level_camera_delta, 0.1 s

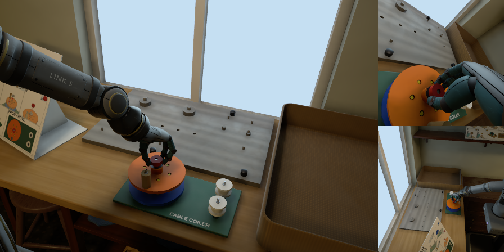R -56 508 595, -2 100 -1, 89 2 45, 21, tips 15 22 104, 20 56 105, 5 56 105. Base. Camera 613, 2 56 83, 100 -4 0

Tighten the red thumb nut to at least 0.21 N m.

R500500500500570498485t499516496i498491497m500494498 B500500500
